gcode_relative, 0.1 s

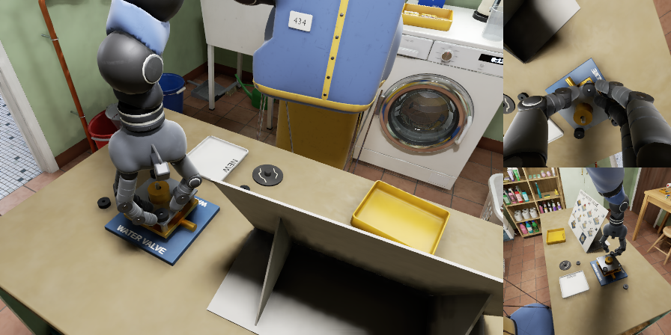R 768 -120 104, 0 0 -100, 71 -71 0, 25, tips 0 -25 176, 15 23 178, -15 23 178. Camera 1090 161 552, -71 -25 -66, -36 93 3

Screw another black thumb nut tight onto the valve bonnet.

G91 G1 X-0.1 Y0.0 Z-0.7 A-0.3 B0.2 C1.1 S25.0
